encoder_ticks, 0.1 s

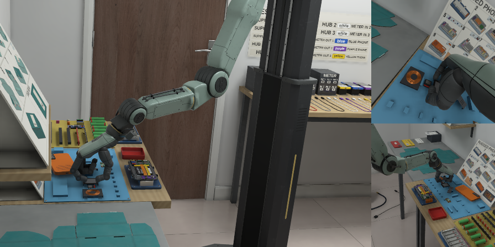R joints -8 19 65 -17 -51 41, 706 68 15, 4 11 -99, 92 -39 -1, 11, tips 22 35 129, 23 78 130, 8 52 89, -13 49 79. Torso joints 777. Camera 1319 1511 705, -53 -80 -29, -85 53 9
1953,2263,2789,1852,1473,2510,11,22,35,129,23,78,130,8,52,89,-13,49,79,777

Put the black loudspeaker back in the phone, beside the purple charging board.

1945,2271,2767,1846,1488,2524,11,22,34,129,23,78,130,8,52,89,-13,49,80,777
